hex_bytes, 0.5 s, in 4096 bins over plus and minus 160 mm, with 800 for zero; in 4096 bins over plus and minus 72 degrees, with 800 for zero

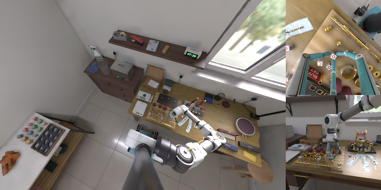R 338 1229 255, -1 100 0, -97 -1 24, 25, tips 0 -18 200, 16 10 199, -17 9 200. Base. Camera 1257, 0 91 43, 100 1 0

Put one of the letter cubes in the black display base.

800800800800800800FBD8008357FA7D07E87ED83D7E07ED800800800
